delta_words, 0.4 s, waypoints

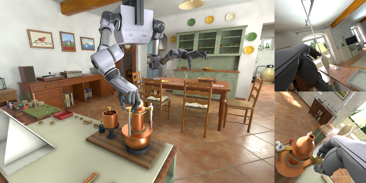R -39 206 533, -1 100 -1, 97 1 -25, 26, tips 15 27 125, 22 67 125, 5 68 125, -11 40 66, -27 38 59. L 406 41 923, 9 71 -70, -47 65 59, 96, tips 15 12 123, 26 -105 124, 5 -106 125, -16 -106 122, -40 -102 103. Base. Camera 467, 0 25 97, 100 1 0

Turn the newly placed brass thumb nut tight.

R right 1 up 2 ccw 19 tipright 1 close 5t500501499i500498500m500493500r500500500l500500500 L right 0 B500500500
